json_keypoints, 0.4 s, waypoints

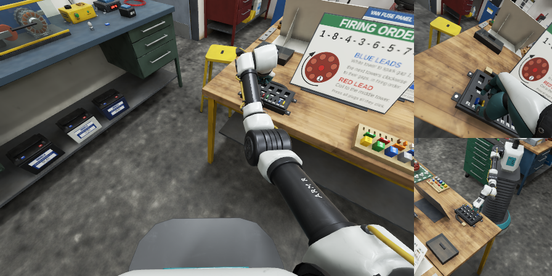R 731 -230 65, 8 10 -99, 82 -58 0, 14, tips 15 26 124, 15 67 125, 6 43 74, -10 40 66, -22 39 59. Base. Camera 104 -3 530, 59 -1 -81, -1 -100 0
{"arm": {"points": [721.7, -242.4, 184.5, 716.8, -220.2, 65.4, 744.7, -239.9, 65.5], "thumb": [15.4, 26.2, 124.2], "index": [14.9, 67.5, 125.3], "middle": [5.9, 43.1, 73.7], "ring": [-9.6, 40.2, 65.8], "little": [-21.6, 39.3, 59.5]}, "base": [0.0, 0.0, 0.000]}

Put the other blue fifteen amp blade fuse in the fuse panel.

{"arm": {"points": [712.8, -257.2, 168.5, 716.8, -221.7, 52.7, 744.4, -241.2, 52.6], "thumb": [15.3, 26.4, 124.2], "index": [14.7, 67.1, 125.3], "middle": [5.8, 43.2, 73.7], "ring": [-9.7, 40.3, 65.7], "little": [-21.5, 39.3, 59.6]}}
